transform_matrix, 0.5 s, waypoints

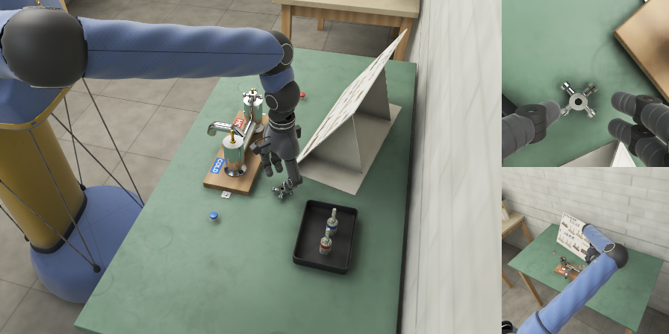R 875 -217 59, 0 0 -100, -63 78 0, 49, tips 0 -37 176, 15 35 178, -15 35 178. Base. Camera 977 -978 894, -16 68 -72, 98 20 -3
matrix: -0.777 -0.630 0.004 0.875 -0.630 0.777 0.004 -0.217 -0.006 0.000 -1.000 0.059; gripper: 0.049; thumb: 0.000 -0.037 0.176; index: 0.015 0.035 0.178; middle: -0.015 0.035 0.178
base: 0.000 0.000 0.000

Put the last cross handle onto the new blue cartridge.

matrix: -0.777 -0.630 0.007 0.876 -0.630 0.777 0.003 -0.219 -0.007 -0.003 -1.000 0.022; thumb: 0.000 -0.036 0.176; index: 0.015 0.034 0.178
